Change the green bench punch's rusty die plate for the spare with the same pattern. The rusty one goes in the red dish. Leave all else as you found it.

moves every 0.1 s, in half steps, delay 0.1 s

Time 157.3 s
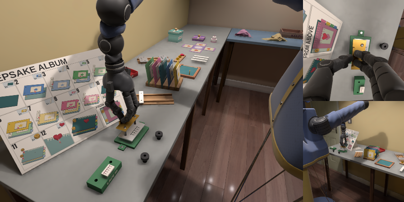C533 R474607390507600497591492460000t500488675i515510678m485510678e520467472

R501508497
R501506497
R501506497
hold
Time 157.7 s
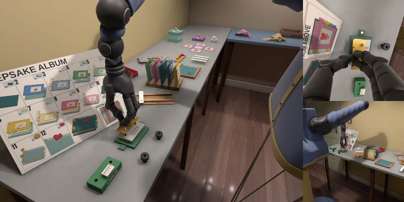C533 R474609390508600497591492460000t500488675i515510678m485510678e520469472

hold
hold
R504504498
R502512499
R501518497
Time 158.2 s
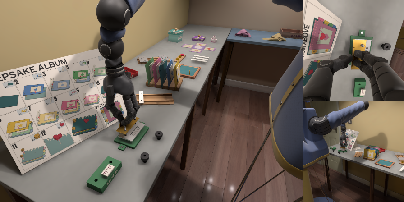C533 R474609390507600497591492460000t500488675i515510678m485510678e519470472

R501518497
R503516496
R501510497
hold
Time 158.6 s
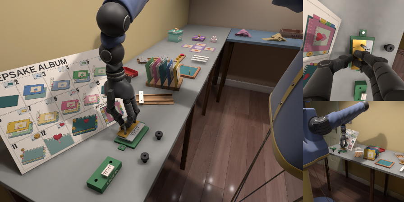C533 R474613390508600497591492460000t500488675i515510678m485510678e518473472

hold
hold
Rt500514494i500488495m500489495
Rt500499500i500499500m500499500
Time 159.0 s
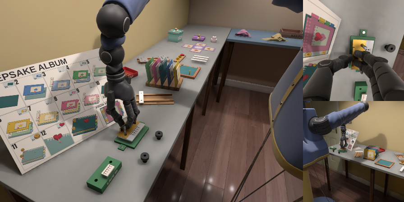C533 R474615390508600497591492460000t500488675i515510678m485510678e518473472

Rt500499500i500501500m500501500
Rt500498500i500503500m500503500
Rt500497499i500504499m500504499
hold
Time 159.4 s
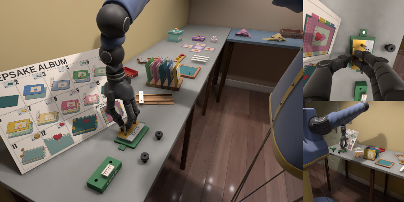C533 R474614390507600497591492460004t500485676i515512678m485512678e518473472

Ri500503500m500503500
Rt500500501i500503501m500503501
R501492497t500500501
R501480497t500499501
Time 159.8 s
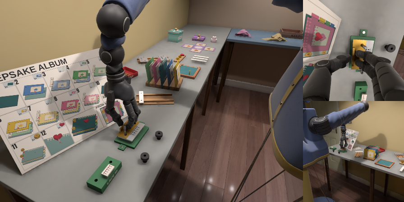C533 R474614390508600497591492460011t500483676i515516678m485516678e518473472

R501462497i500501500
R504444498e513462500
R503442494502492504500t500491500i500508500m500509500
R500450488500480509500t500483500i500517500m500517500
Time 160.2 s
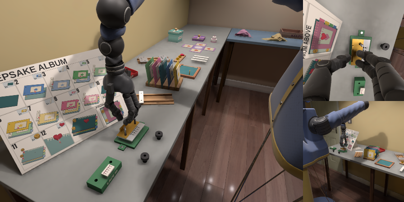C533 R474606390507600497592492461013t500482676i515517678m485517678e520468472

R499468478498470513500t500477500i500524500m500524500
R498482471497468515500t500474500i500527500m500526500
R497490465499470514500t500473500i500527500m500527500
R496494463500472513500t500473500i500527500m500528500
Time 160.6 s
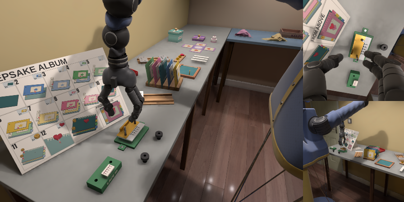C533 R473600386498600496598501480067t500454677i515544679m485543678e522462471

R497496461500472513500t500481500i500520500
R497498461502472512500i500511499e491490475
R498498462502474512500e492488473
R498498462501474511500
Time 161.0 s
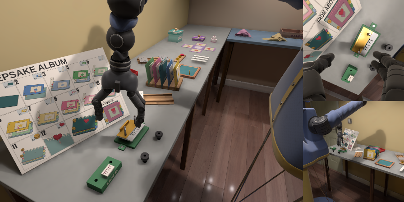C533 R472600378490599497599510501112t500432677i515567678m485567679e520459466

R496498463503474510500
R496498463505474509500
R497498461505474509500
R497498461505474509500
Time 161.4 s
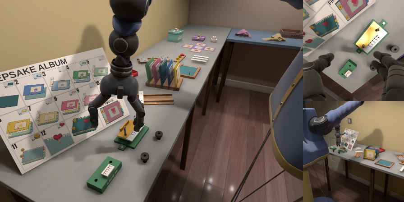C533 R471600371484599496597517520113t500431677i515567678m485567678e518457460

R497498461506474506500
R497498461507474505500
R495498462507474505500
R495500462508474502500
